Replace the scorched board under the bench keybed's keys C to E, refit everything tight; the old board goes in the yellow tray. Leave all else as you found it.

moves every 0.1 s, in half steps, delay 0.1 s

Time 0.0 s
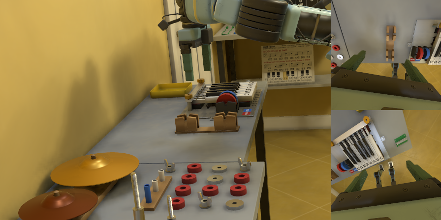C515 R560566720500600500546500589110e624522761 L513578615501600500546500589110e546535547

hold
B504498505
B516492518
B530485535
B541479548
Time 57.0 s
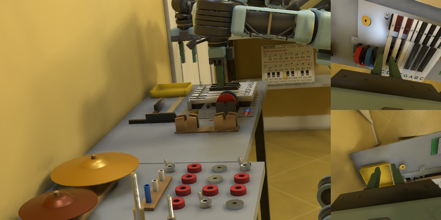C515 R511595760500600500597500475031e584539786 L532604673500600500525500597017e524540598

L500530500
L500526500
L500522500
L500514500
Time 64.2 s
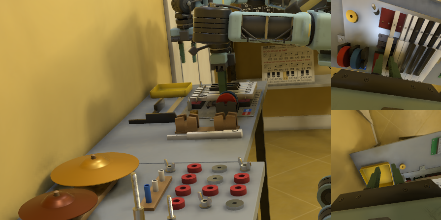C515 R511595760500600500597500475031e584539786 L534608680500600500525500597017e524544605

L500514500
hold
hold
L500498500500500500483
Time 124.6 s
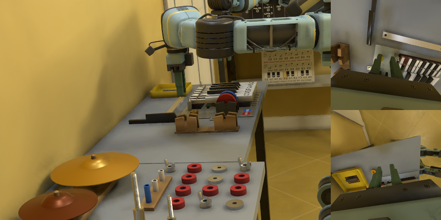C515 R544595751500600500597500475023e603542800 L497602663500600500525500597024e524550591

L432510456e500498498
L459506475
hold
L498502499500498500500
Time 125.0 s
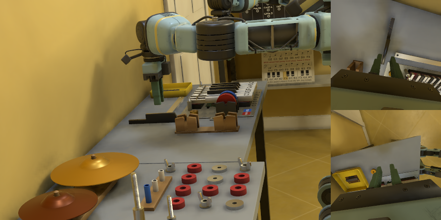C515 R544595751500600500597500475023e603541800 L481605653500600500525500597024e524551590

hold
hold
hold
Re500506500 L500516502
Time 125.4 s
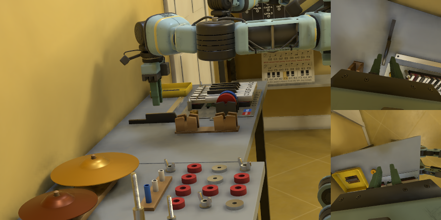C515 R544595751500600500597500475023e603541800 L481605653500600500525500597024e524551590

L500534502500502500500
L500538502
L499526502
L502528500
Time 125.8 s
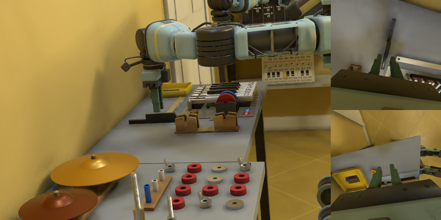C515 R544595751500600500597500475023e603542800 L481611654500600500525500597024e524555590

L500524500
L500514500
hold
hold
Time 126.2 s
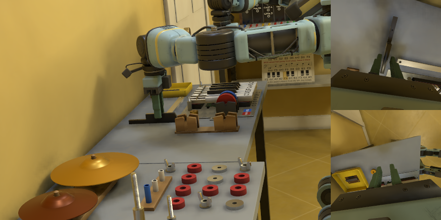C515 R544595751500600500597500475023e603542800 L482615654500600500525500597024e524557590

L500500500500500500476
hold
hold
hold
hold
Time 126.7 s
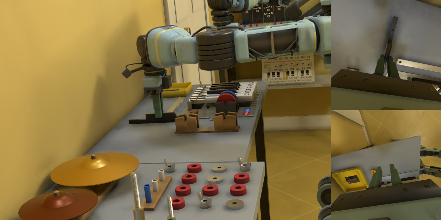C515 R544595751500600500597500475023e603542800 L482615654500600500525500597010e524557590

hold
L500474500
L505448503
L530434516
L558438530
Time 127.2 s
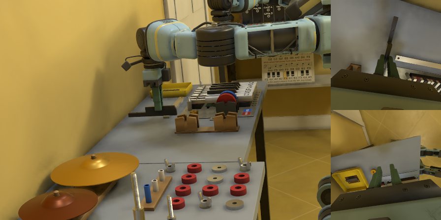C515 R544595751500600500597500475023e603542800 L483607654500600500525500597010e524554590

L582450543
L596466550
L602476552
L605476554e498480525
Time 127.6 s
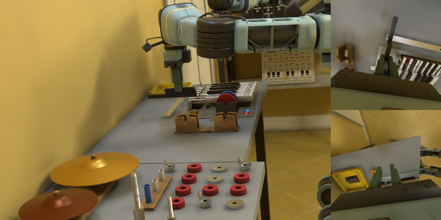C515 R544595751500600500597500475023e603542800 L501598663499600500525500597010e524549590

L603476554e498474535
L600480553
L586504544
L565534534
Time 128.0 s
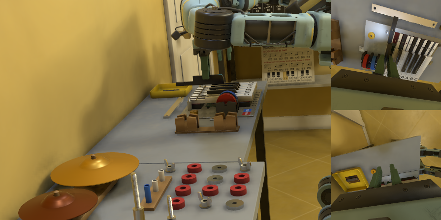C515 R544595751500600500597500475023e603542800 L523593674499600500525500597010e524545597

L536544521
L512540507
L500528500500498500500
L500514498
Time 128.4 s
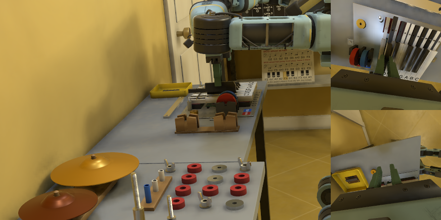C515 R544595751500600500597500475023e603542800 L530602678500600500525500597010e523549602

hold
L498500500
hold
hold
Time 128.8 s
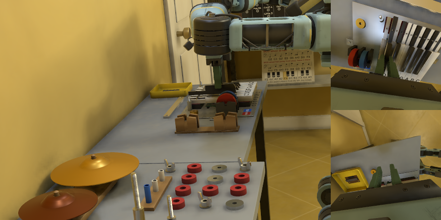C515 R544595751500600500597500475023e603542800 L530603678500600500525500597010e523549602

hold
L500502500500502500500
L500504500
L500506500
L500510500
L500510500
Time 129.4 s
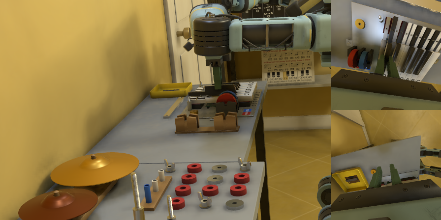C515 R544595751500600500597500475023e603542800 L530604678500600500525500597010e523550602

L500510500
L500510500
L500510500
L500510500
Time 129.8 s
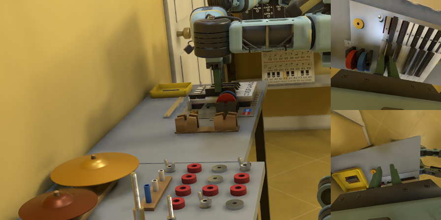C515 R544595751500600500597500475023e603542800 L530606678500600500525500597010e523551602

L500512500
L500512500
L500510500
L500510500
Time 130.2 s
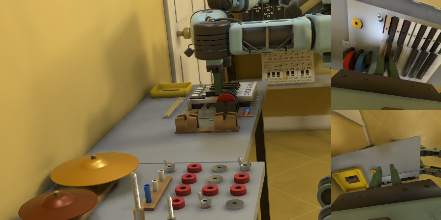C515 R544595751500600500597500475023e603542800 L530609678500600500525500597010e523553602

L500510500
L500512500
hold
L500500500
hold
